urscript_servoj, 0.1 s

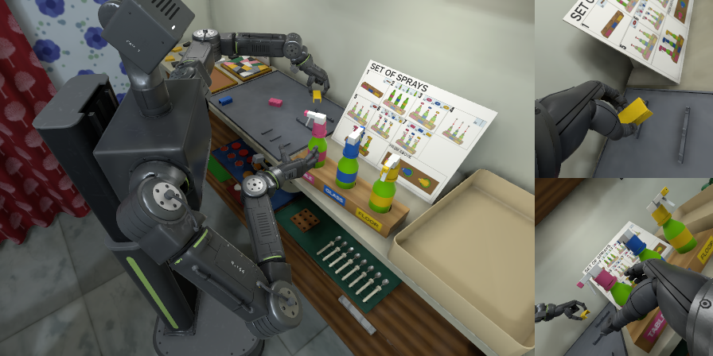R joints 45 24 -90 131 142 61 -13, 367 132 984, 20 98 0, 98 -20 0, 81, tips 13 -11 103, 18 89 104, 3 89 105, -10 90 102, -23 85 87. L joints 110 93 -113 100 86 -51 3, 473 496 944, 0 1 -100, -100 8 0, 23, tips 14 -20 104, 20 -56 105, 6 -56 105, -9 -36 47, -18 -35 43. Torso joints 682. Base. Camera 285 -564 1569, -1 70 -71, 100 -2 -4
servoj([0.7784, 0.4251, -1.5726, 2.2840, 2.4840, 1.0629, -0.2343]) # right
rq_move(0) # right
set_thumb([0.013, -0.011, 0.103]) # right
set_index([0.018, 0.089, 0.104]) # right
set_middle([0.003, 0.089, 0.105]) # right
set_ring([-0.010, 0.090, 0.102]) # right
set_little([-0.023, 0.085, 0.087]) # right
servoj([1.9212, 1.6252, -1.9643, 1.7374, 1.5084, -0.8851, 0.0453]) # left
rq_move(183) # left
set_thumb([0.014, -0.020, 0.104]) # left
set_index([0.020, -0.056, 0.105]) # left
set_middle([0.006, -0.056, 0.105]) # left
set_ring([-0.009, -0.036, 0.047]) # left
set_little([-0.018, -0.035, 0.043]) # left
set_torso([0.682])
set_base([0.000, 0.000, 0.0000])

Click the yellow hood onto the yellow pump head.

set_index([0.018, 0.091, 0.104]) # right
set_little([-0.023, 0.087, 0.086]) # right
servoj([1.9209, 1.5155, -1.9224, 1.7891, 1.4999, -0.9248, 0.1489]) # left
rq_move(229) # left
set_thumb([0.017, -0.046, 0.095]) # left
set_index([0.018, -0.043, 0.101]) # left
set_middle([0.005, -0.044, 0.100]) # left
set_ring([-0.009, -0.035, 0.047]) # left
set_base([0.000, 0.000, -0.0001])
